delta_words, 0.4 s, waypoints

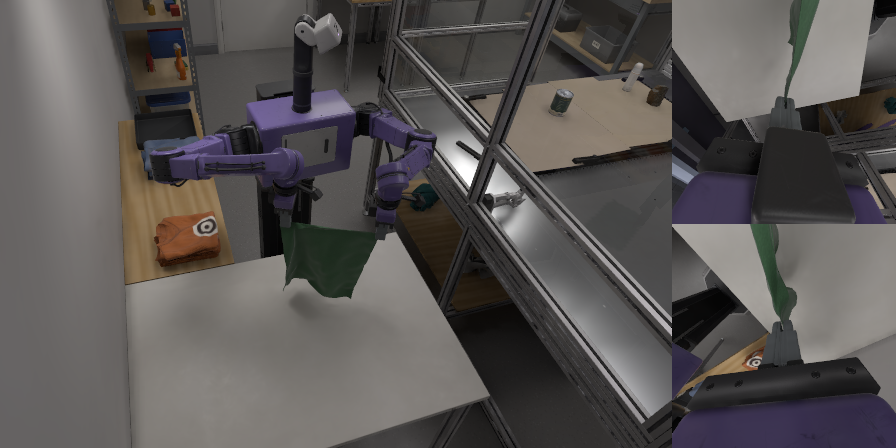R -71 975 986, 0 100 0, -10 0 -99, 2. L 200 976 955, -1 100 0, 10 0 99, 2. Base. Camera 1329, 5 70 71, 100 -7 0

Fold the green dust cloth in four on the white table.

R left 4 down 2 near 2 tipaway 0 close 2 L right 3 down 2 near 2 tipaway 0 close 2 B500500500
